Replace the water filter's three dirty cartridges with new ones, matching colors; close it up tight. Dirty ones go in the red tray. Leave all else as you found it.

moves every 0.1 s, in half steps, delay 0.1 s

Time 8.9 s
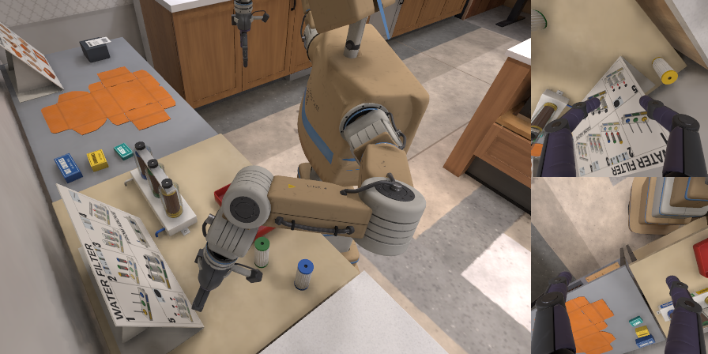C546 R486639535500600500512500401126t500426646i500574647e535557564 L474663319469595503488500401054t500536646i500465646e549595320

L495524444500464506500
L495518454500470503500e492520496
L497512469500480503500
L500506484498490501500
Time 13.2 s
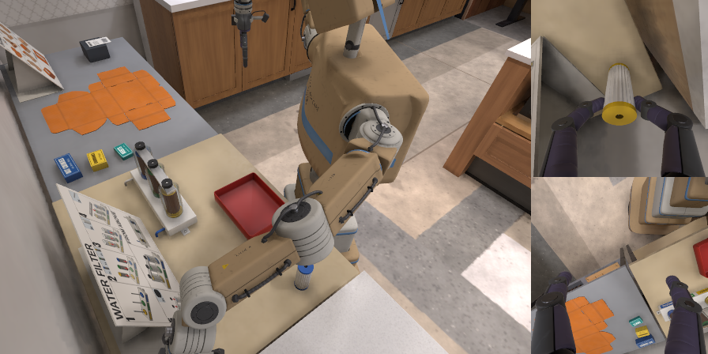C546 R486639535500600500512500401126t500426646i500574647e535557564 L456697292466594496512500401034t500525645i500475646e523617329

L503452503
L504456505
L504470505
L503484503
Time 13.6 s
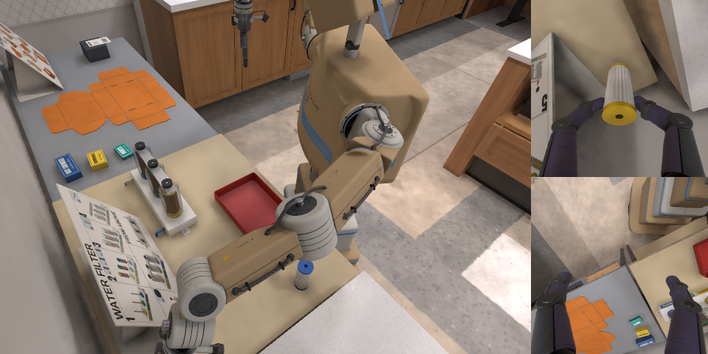C546 R486639535500600500512500401126t500426646i500574647e535557564 L456690292466594496512500401034t500525645i500475646e524613329

L503492503
hold
hold
L503480503
L503460503
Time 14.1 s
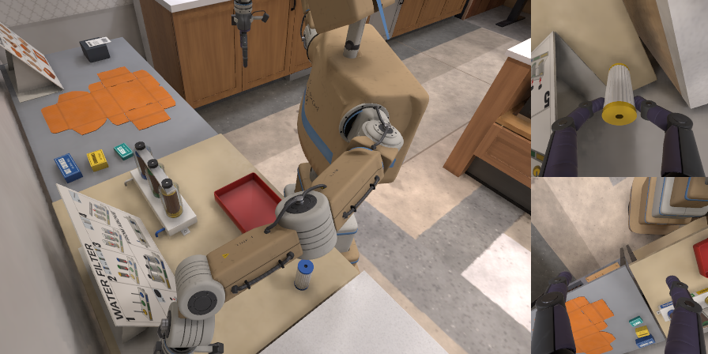C546 R486639535500600500512500401126t500426646i500574647e535557564 L456689292466594496512500401034t500525645i500475646e523612329

L504432505
L504410505
L504394505
L504390507
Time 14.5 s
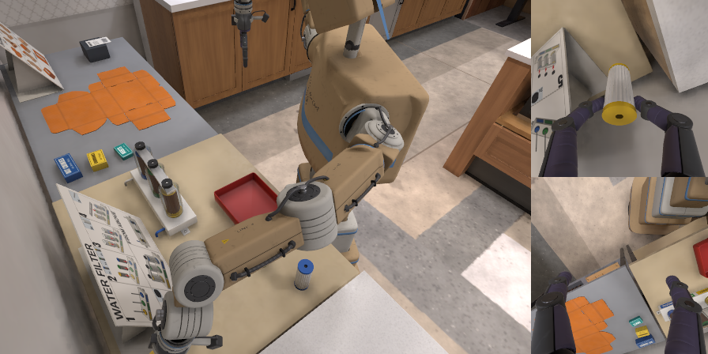C546 R486639535500600500512500401126t500426646i500574647e535557564 L456673292466594496512500401034t500525645i500475646e521603332

L507390518
L512398529e504442520
L524432553502500499500e547448484
L532458572e579464457
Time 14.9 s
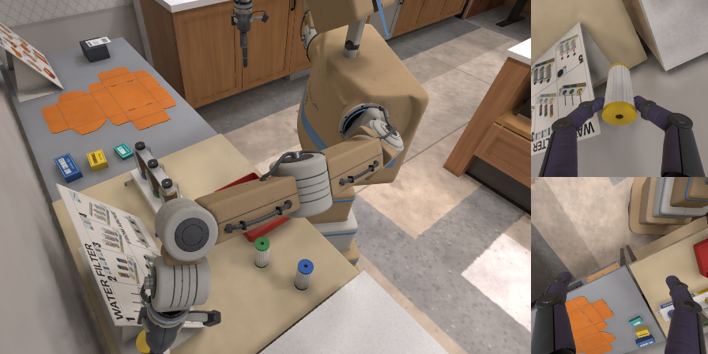C546 R486639535501600500512500401126t500426646i500574647e535557564 L457652296466594496512500401034t500525645i500475646e525591334

L537472587e588480452
L540488597500500500500e578490463
L541498607e562492477
L539502611e541496486
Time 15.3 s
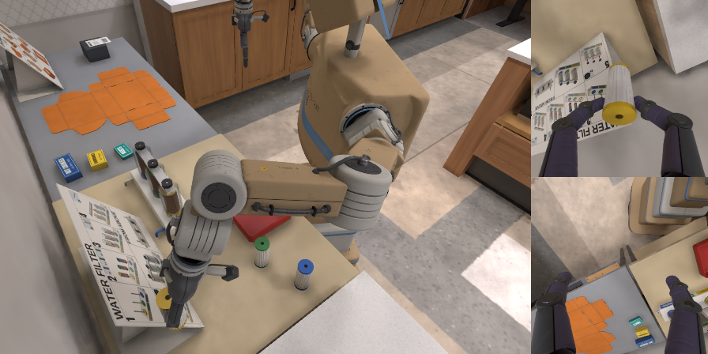C546 R486639535500600500512500401126t500426646i500574647e535557564 L464647311466594495512499401034t500525645i500475646e539588326

L534502612e523490496
L528500610e508482506
L523502611e490480513
L522502613e481478518
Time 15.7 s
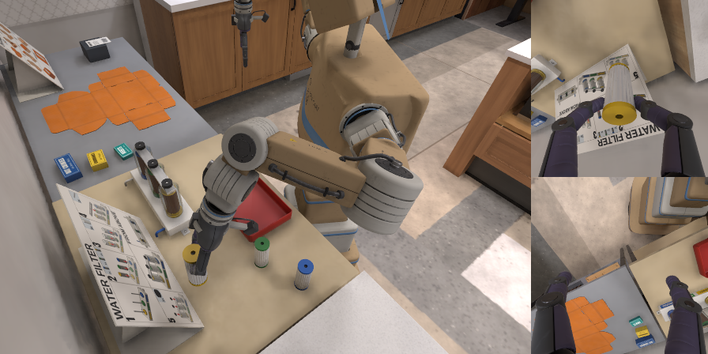C546 R486639535500600500512500401126t500426646i500574647e535557564 L471648335465594495513499401034t500525645i500475646e546586325

L514502613e469474526
L509502616
L503504615
L496504613
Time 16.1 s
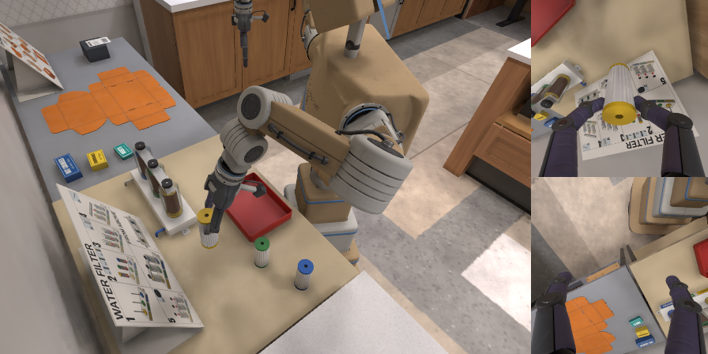C546 R486639535500600500512500401126t500426646i500574647e535557564 L474649358465594495513499401034t500525645i500475646e541580330

L491516607
L490536597
L492564572
L498590541
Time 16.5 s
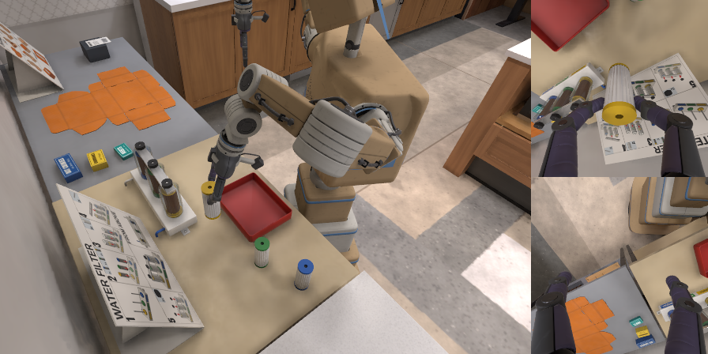C546 R486639535500600500512500401126t500426646i500574647e535557564 L472655383466594495513499401034t500525645i500475646e524577345

L500604516
L503610503e456558503
L504610499
L504608499
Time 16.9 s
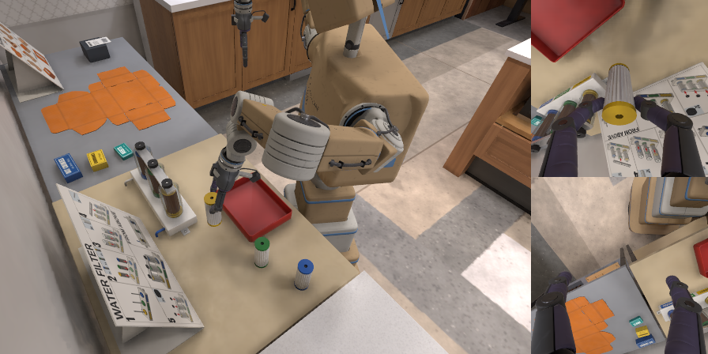C546 R486639535500600500512500401126t500426646i500574647e535557564 L472674387467594495512500401034t500525645i500475646e516586346

L504594499
L504572499
L506548498
L504528499t500481494i500530488
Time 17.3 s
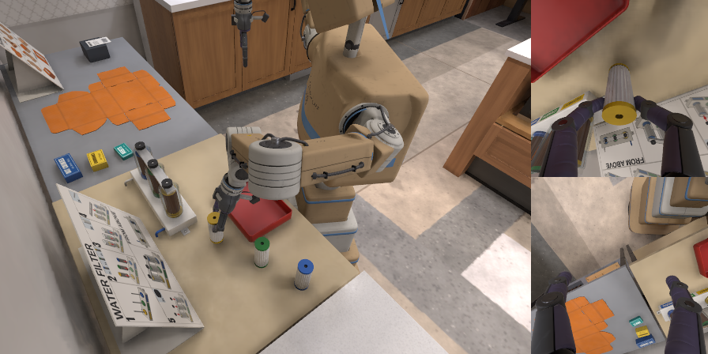C546 R486639535500600500512500401126t500426646i500574647e535557564 L472696387467594496512500401034t500525645i500475646e509601347

L503514497t500491498i500515496
Lt500501500i500500501
Lt500502500i500498500
Lt500504500i500496500
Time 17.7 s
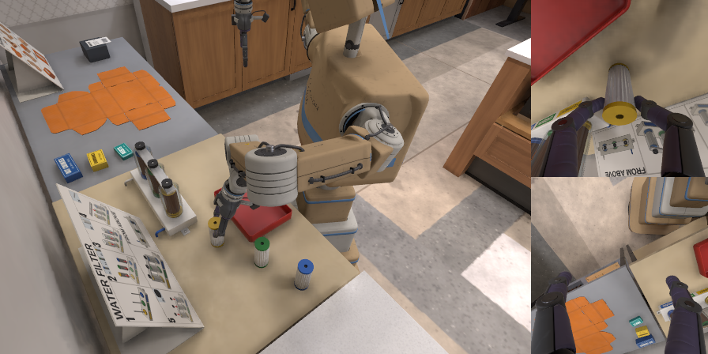C546 R486639535500600500512500401126t500426646i500574647e535557564 L472699387466594496512500401035t500526646i500474646e508602347

Lt500508500i500492500
Li500491500
Li500494500
Li500498500
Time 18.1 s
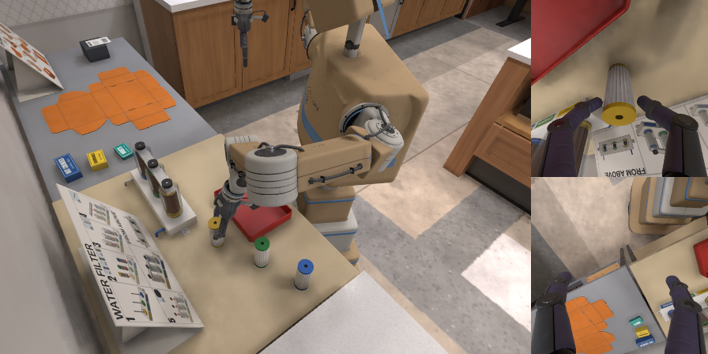C546 R486639535500600500512500401126t500426646i500574647e535557564 L472699387466594496512500401050t500534646i500467647e508603347

hold
L502498499
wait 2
L504496499
L503484500499500498500
L502468499500500494500e505470506
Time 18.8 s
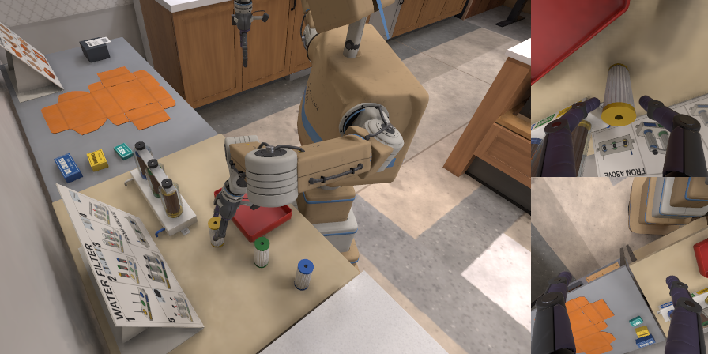C546 R486639535500600500512500401126t500426646i500574647e535557564 L472699386467594496512500401054t500535646i500465647e508602347

L500442500502500490500e514456501
L500420500502500487500e521448498
L502406499501500486500
L500398500501500483500
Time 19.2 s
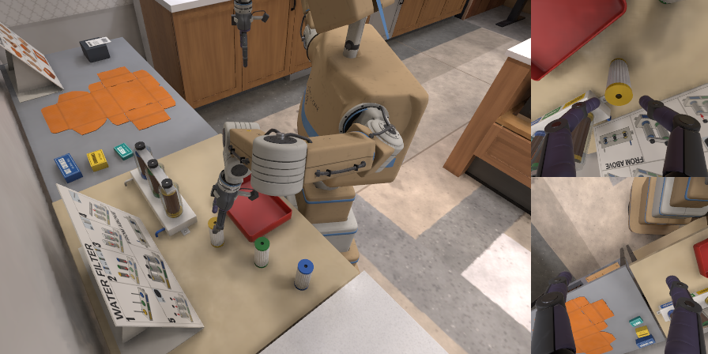C546 R486639535500600500512500401126t500426646i500574647e535557564 L472687386472596497512500401054t500535646i500465647e511594347

L500394500502500480500
L500394500502500480500e521440524
L500394500503500482500e522432536
L500394500503500482500e520434546
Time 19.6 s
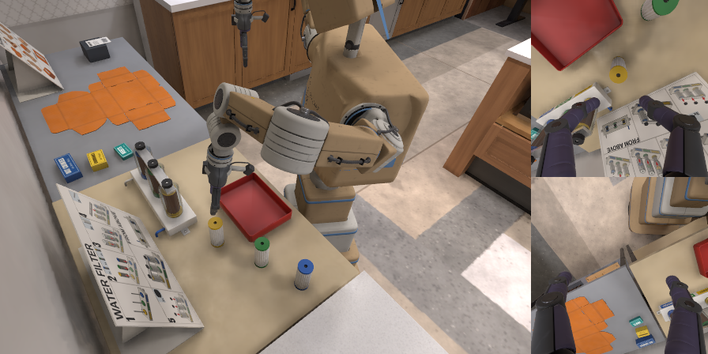C546 R486639535500600500512500401126t500426646i500574647e535557564 L472663386486599498512500401054t500535646i500465647e519577351

L500398500501500483500e521436556
L500412500501500486500e515448561
L500434500501500489500e510462552
L502456499501500492500e506474542
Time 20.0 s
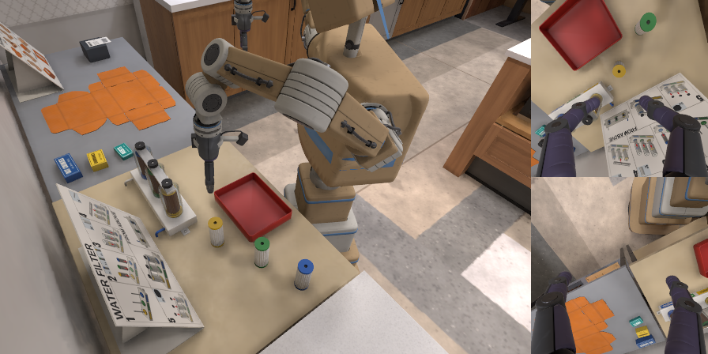C546 R486639535500600500512500401126t500426646i500574647e535557564 L472643387498600500512500401054t500535646i500465647e523566361

L502478499e502488524
Le501498510
hold
hold
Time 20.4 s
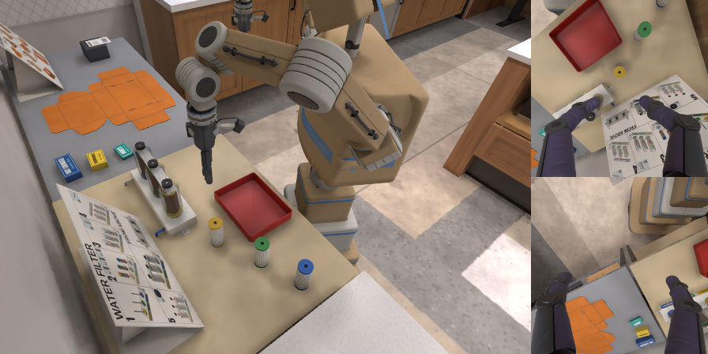C546 R486639535500600500512500401126t500426646i500574647e535557564 L472639387500600500512500401054t500535646i500465647e524564364

hold
hold
L503500497
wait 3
R502494499 L504496499
R502484499e496486495 L504486499e490498495
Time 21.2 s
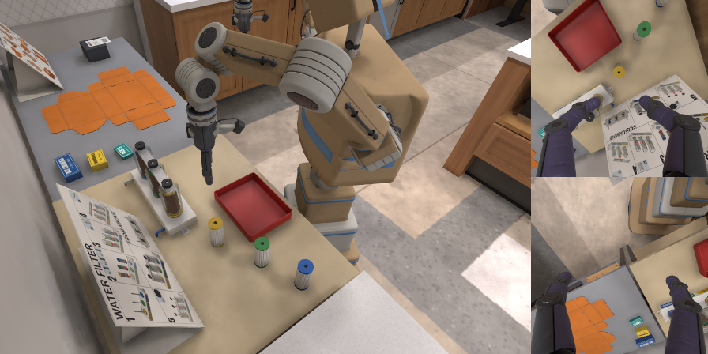C546 R486639535500600500512500401126t500426646i500574647e535557564 L472639386501600500512500401054t500535646i500465647e524564364

R504472499e499470496 L503472497e484492490
R504460499e499460496 L502460499e484482493
R504448499e501454492 L503450500e486474499
R502446499e501452492 L503446500e491468502
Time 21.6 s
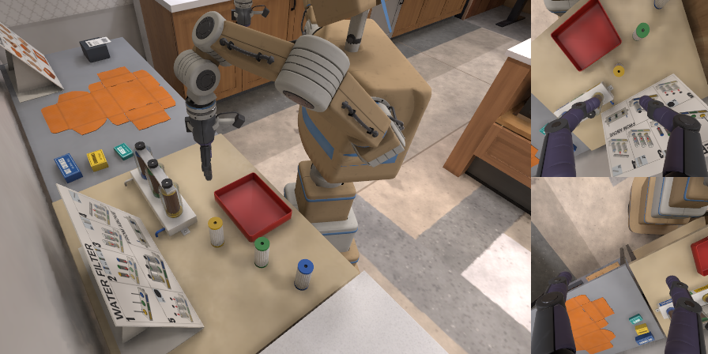C546 R486632535500600500512500401126t500426646i500574647e536549563 L472632386500600500512500401054t500535646i500465647e521560362

R502452499e498456494 L504452499e494464502
R503458500e496458495 L504460499e495462504
R503454500e499456496 L502456499e497460505
R502454499e496456495 L502454499e497460505
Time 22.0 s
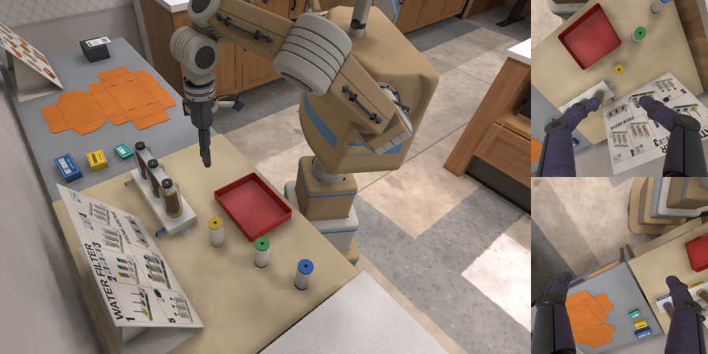C546 R486623535500600500512500401126t500426646i500574647e537542563 L472624386500600500512500401054t500535646i500465647e521553362

R503458497e495458497 L503458500e497460503
R503458497e495458497 L504458499e498460501
R503456500e497458497 L504458499e498460501
R503456500e497458497 L504456499e498460504
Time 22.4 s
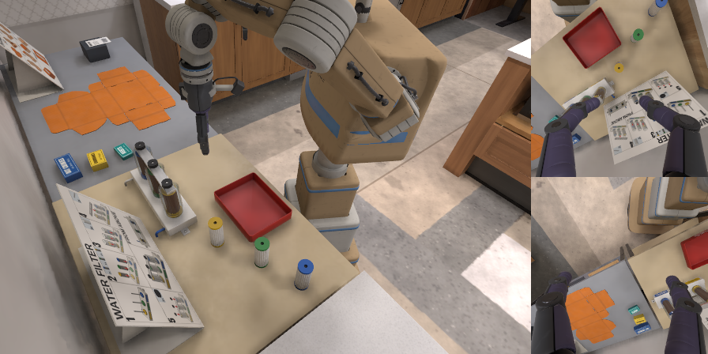C546 R486614535500600500512500401126t500426646i500574647e537532562 L472614386500600500512500401054t500535646i500465647e521544363

R503458497e496460495 L503458500e498462504
R503460497e495460497 L502462499e497464503
R502470499e490462501 L503472497e495468497
R503486500e490478501 L504486499e496482495
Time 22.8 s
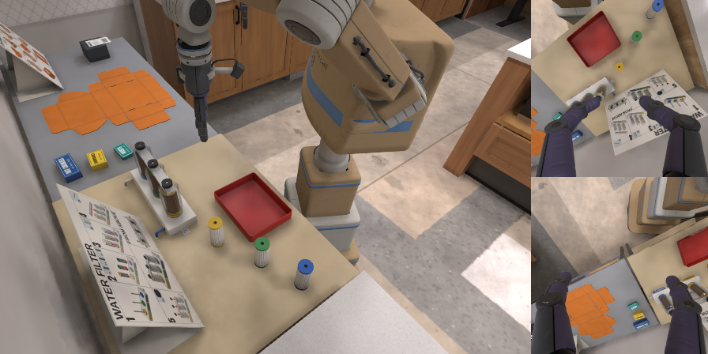C546 R486605535500600500512500401126t500426646i500574647e537523562 L472605386500600500512500401054t500535646i500465647e521535363

hold
R504496499
hold
hold
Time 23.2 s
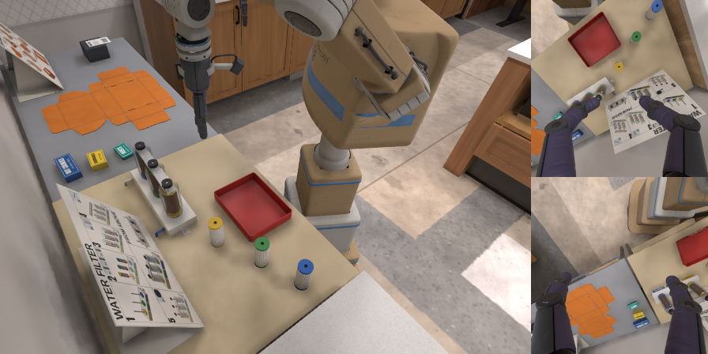C546 R485604535501600500512500401126t500426646i500574647e536521562 L472604386501600500512500401054t500535646i500465647e521533362

hold
R503496500
R500494506498502501500
R494492515495504504500
R492488525491506508500
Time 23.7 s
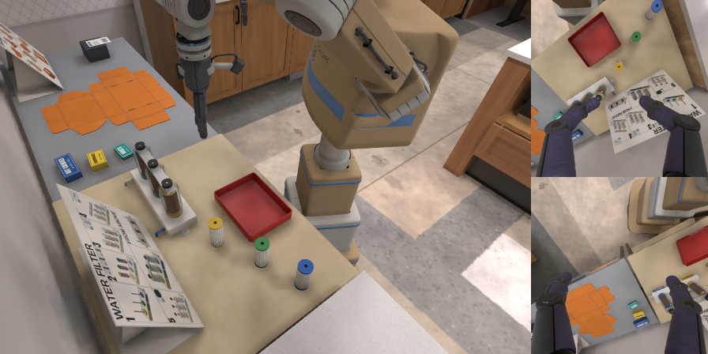C546 R485603536500600499511499401126t500426646i500574647e537521564 L472604386501600500512500401054t500535646i500465647e521533362

R488486536489510512500
R487486547488512513500e529516531 L503496500
R487486556485512513500e535520536
R488490563483514514500e535532544
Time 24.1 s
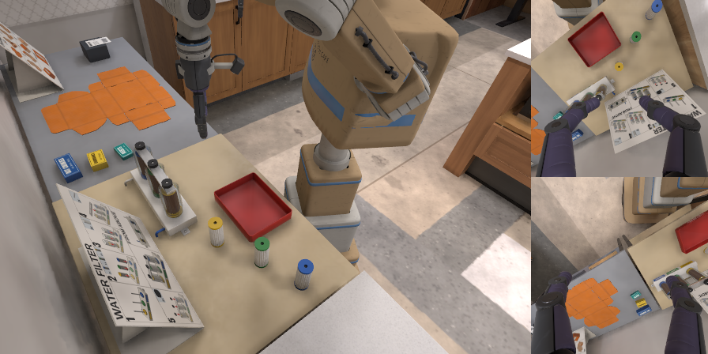C546 R482601544492599491505492400126t500426646i500574647e542524570 L472604386501600500512500401054t500535646i500465647e521533362

R490498569482514515500e535542551
R494508573477514517500e538552554
R495520572476512515500e534562555
R496534569476510515500e526574556
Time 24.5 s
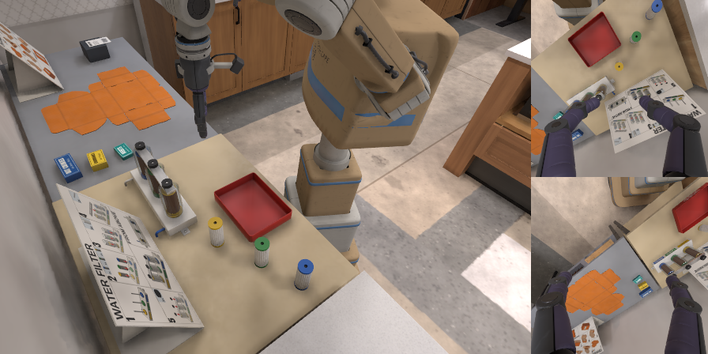C546 R479601558480595477497476403126t500426646i500574647e552534581 L472604387501600500512500401054t500535646i500465647e520533362

R496550561478508514500e518584553
R496566545478502511500e506590547
R493580526478496508500e492592541
R489592509481492505500e479594534
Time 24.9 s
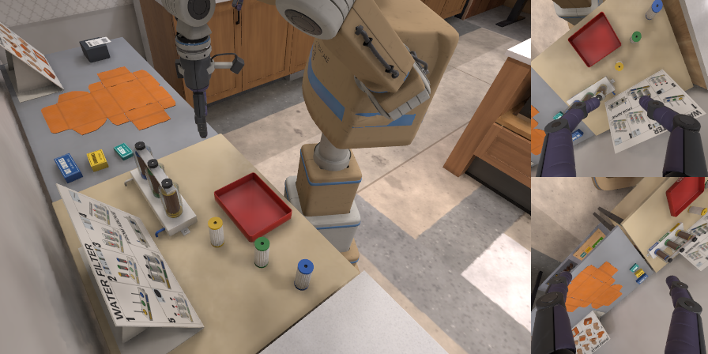C546 R478614572468585458497455411126t500426646i500574647e556557595 L472604387501600500512500401054t500535646i500465647e520533362

R485598489483486504500e465596527
R480598470487480503500e449590517
R478594456493474504500e437578506
R478590446497468503500e425568498
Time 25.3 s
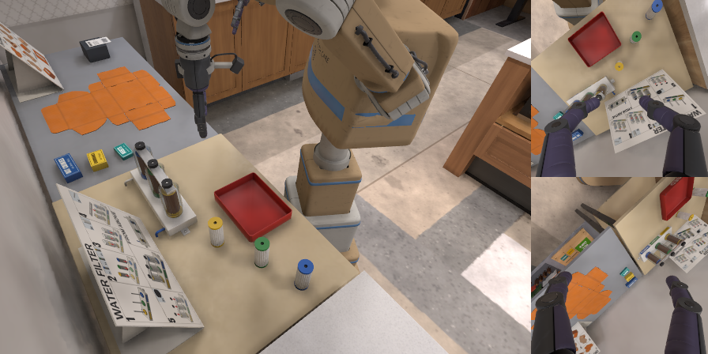C546 R473636569472578444509444418126t500426646i500574647e546576599 L472604387500600500512500401054t500535646i500465647e520533362

R477580441505462503500e416552487
R478570443511460504500e412538480 Le497502505
R478556453517458504500e414518473
R476540468521458506500e415500467
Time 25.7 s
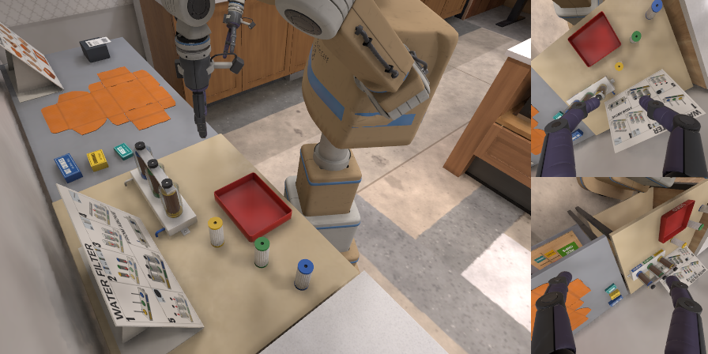C546 R468652558486579440531446422126t500426646i500574647e533584597 L472604386500600500512500401054t500535646i500465647e521533362

R477530482526460507500e420488468
R476518499531460508500e428474464
R475504513533462509500e435466463
R472492526533466509500e445460463
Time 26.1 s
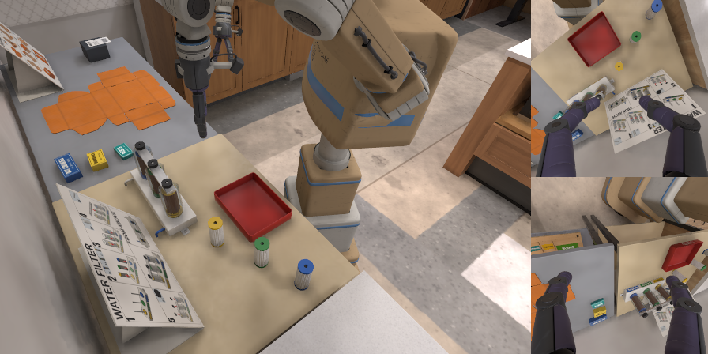C546 R462660555500590456561465429126t500426646i500574647e513580588 L472604386500600500512500401054t500535646i500465647e521533362

R473482536535470507500e453458463
R474472543535474507500e461456463
R475466545532478507500e466456463
R478464542528484505500e476460468
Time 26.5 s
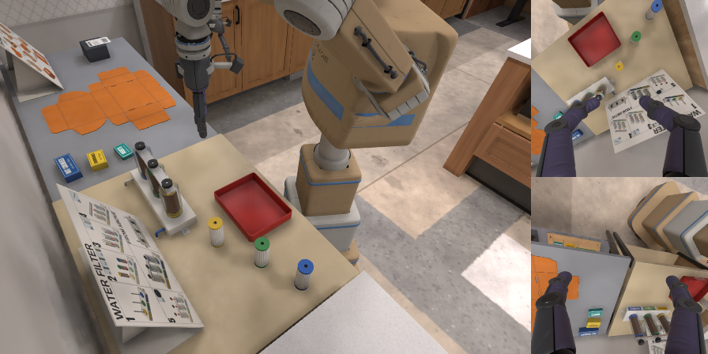C546 R456657563503597477576483437126t500426646i500574647e506572582 L472604387500600500512500401054t500535646i500465647e521533362

R481464540525486505500e478468471
R486466533522488505500e486470478
R492474525515492503500e489476481
R496482514510496502500
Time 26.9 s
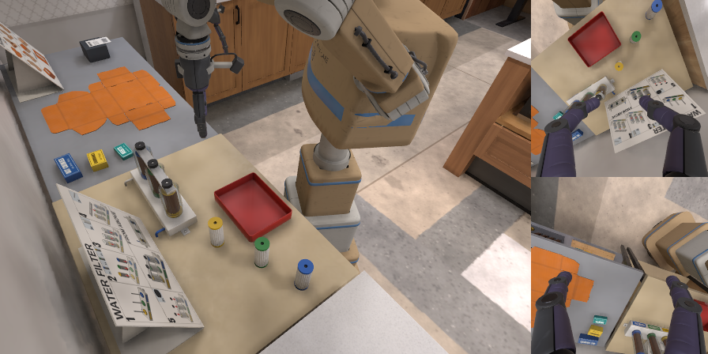C546 R451650573501600495583497444126t500426646i500574647e503565578 L472604387500600500512500401054t500535646i500465647e521533362

R500490506
hold
hold
hold
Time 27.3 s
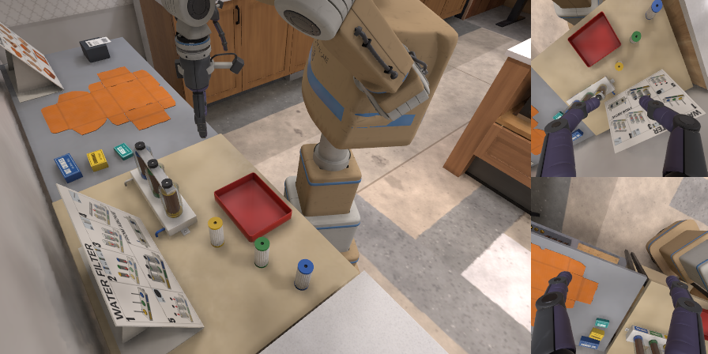C546 R450648575500600500584500446126t500426646i500574647e503563577 L472604387501600500512500401054t500535646i500465647e521533362

hold
R505496496
R506494495
R506494495
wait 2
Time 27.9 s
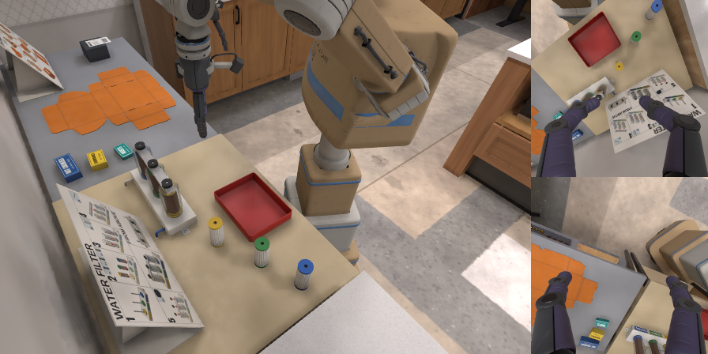C546 R451648575500600500584500446126t500426646i500574647e503563577 L472604387501600500512500401054t500535646i500465647e521533362

hold
B499500505
B496499518
B493497533
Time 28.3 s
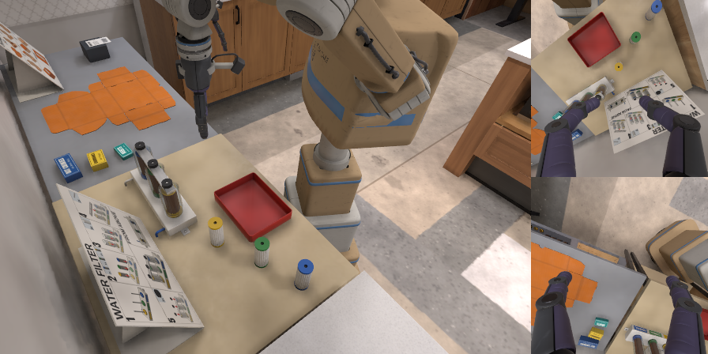C546 R448648573500600499585500448126t500426646i500574647e501563576 L474604385501600500514500401054t500535646i500465647e524533361

R506494498 B490496547
B488495559
B487495566
B486495568
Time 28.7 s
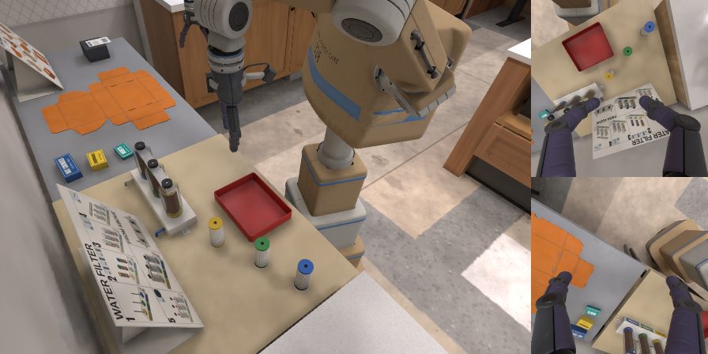C546 R437648557500600499592500460126t500426646i500574647e491563569 L490604375500600500529500404054t500535646i500465647e539533359

B486495567
B487495563
B489495554
B491497541
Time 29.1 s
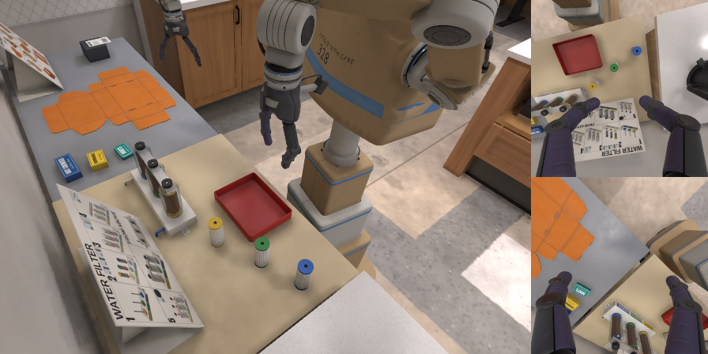C546 R426648533500600500598500479126t500426646i500574647e475563555 L513604364500600500547500412054t500535646i500465647e564533359

B494498526
B498499512
B501500512
B503500523
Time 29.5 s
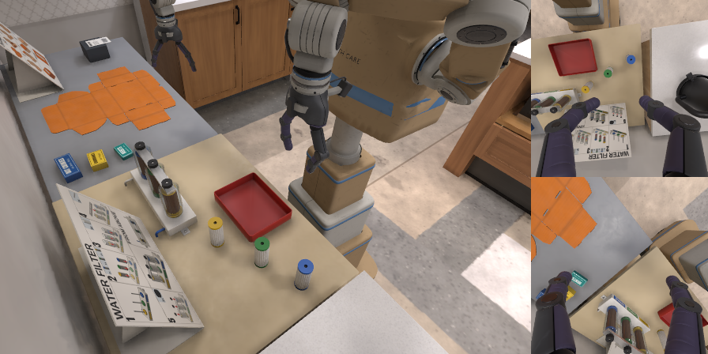C546 R422648523500600500599500486126t500426646i500574647e468563547 L522604362501600500553500415054t500535646i500465647e576533360

B505499538
B506499552
B507500561
B508500568
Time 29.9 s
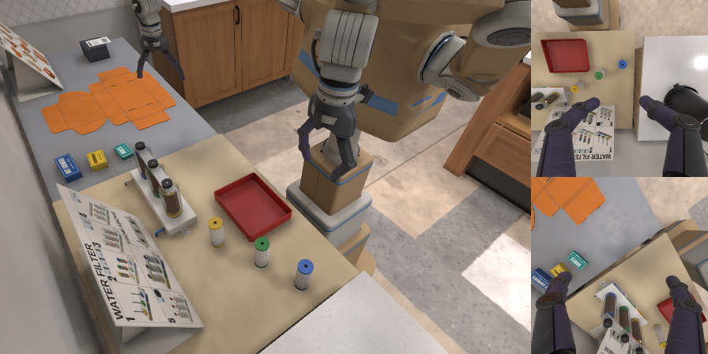C546 R414648502500600500600500499126t500426646i500574647e460563535 L533604355501600500563500423054t500535646i500465647e585533360

B507499568
B507499566
B507499559
B506500549
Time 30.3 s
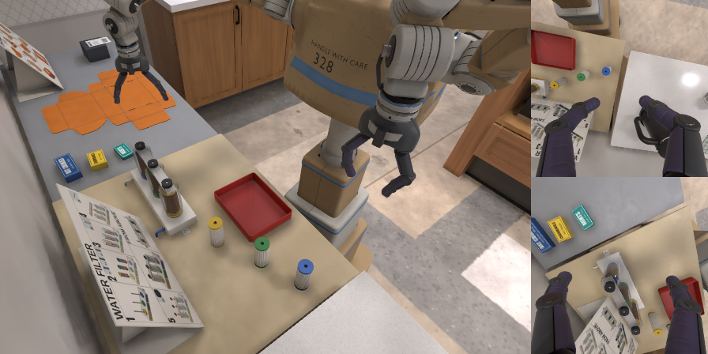C546 R407648468500600500598500519126t500426646i500574647e445563508 L553604347500600500578500437054t500535646i500465647e604533362

B504500536
B502500520
hold
L504498505
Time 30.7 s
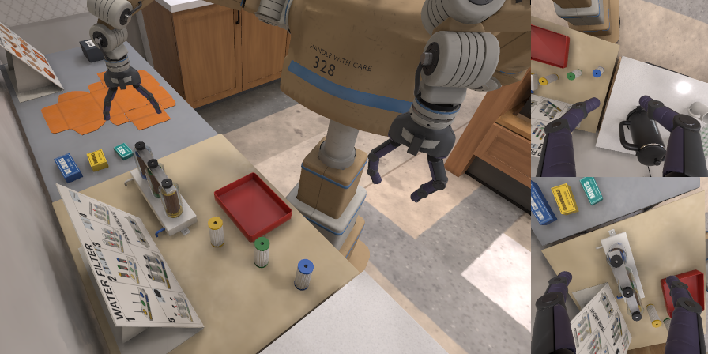C546 R407648452500600500596500528126t500426646i500574647e439563493 L563604344500600500583500444054t500535646i500465647e613533365

hold
hold
hold
hold
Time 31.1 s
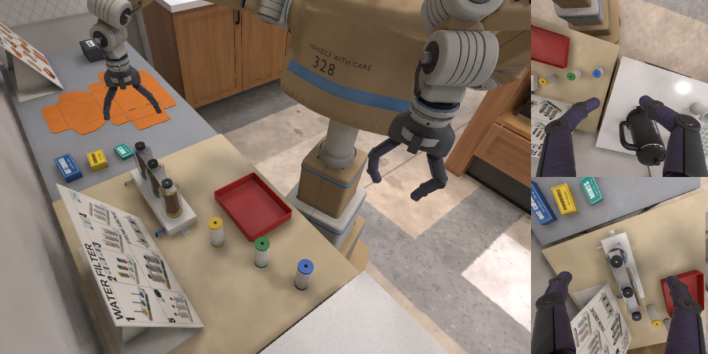C546 R406648452500600500596500528126t500426646i500574647e439563493 L563604344501600500583500444054t500535646i500465647e613533365

hold
hold
R504500502t500512500i500488500
R503504500
R504508499t500511499i500489499
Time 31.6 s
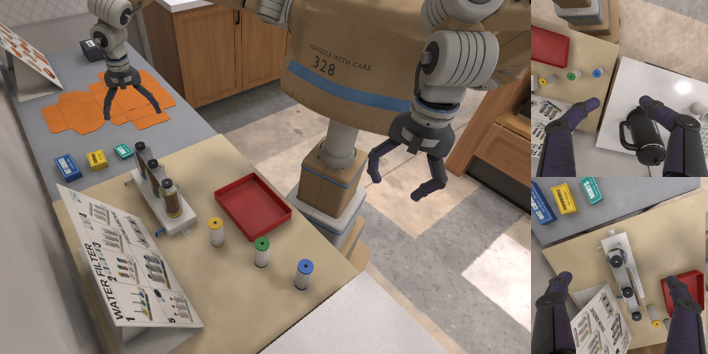C546 R406648452500600500596500528126t500429647i500571647e439563493 L563604344501600500583500444054t500535646i500465647e613533365

R504510499t500507499i500490499
R504512499t500506500i500489500
R504512499t500505500i500488500
R504512499t500506500i500488500
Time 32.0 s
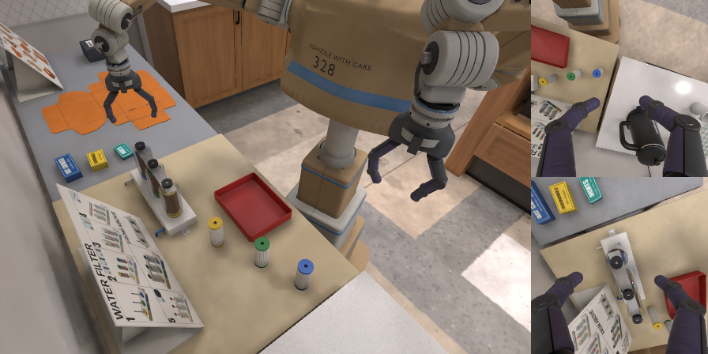C546 R406651452500600500596500528096t500442646i500555646e439564492 L563604344501600500583500444054t500535646i500465647e613533365

R503510497t500507500i500488500
R503510497t500508500i500488500
R504512499t500508500i500488500
R503512500t500508500i500488500
